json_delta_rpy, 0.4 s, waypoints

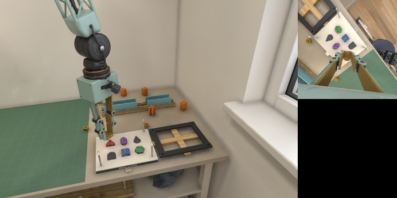R 619 -26 913, 0 0 -100, -99 -10 0, 33. Base. Camera 263 -578 1404, 65 58 -48, 66 -75 -3

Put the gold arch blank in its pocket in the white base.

{"arm": {"position": {"x": -15.7, "y": -29.8, "z": -13.9}, "rotation": {"roll": -0.3, "pitch": 0.0, "yaw": -32.0}, "grip": 0.01}, "base": {"forward": 0.2, "left": 0.0, "turn_left": 0.0}}
